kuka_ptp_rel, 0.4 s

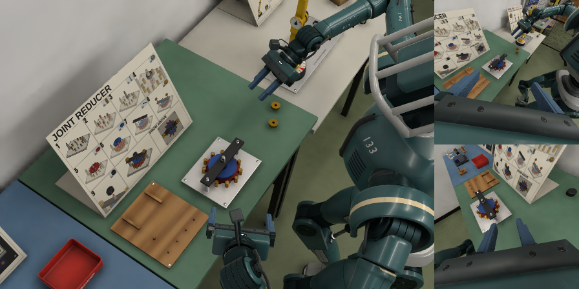R joints 23 90 -34 134 -97 31 -2, 407 -230 173, 54 55 -64, 71 -70 0, 40. L joints 23 61 12 113 -57 93 -42, 368 266 321, 13 -85 -51, -99 -13 -3, 110. Torso joints 379. Base. Camera 340 815 1363, 10 -57 -82, -97 -23 4

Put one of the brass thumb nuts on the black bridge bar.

R: PTP_REL {A1 -22.29, A2 -9.15, A3 27.03, A4 2.38, A5 1.48, A6 10.27, A7 -5.04}
L: PTP_REL {A1 0.09, A2 0.12, A3 -0.07, A4 -0.03, A5 0.10, A6 -0.05, A7 0.01}
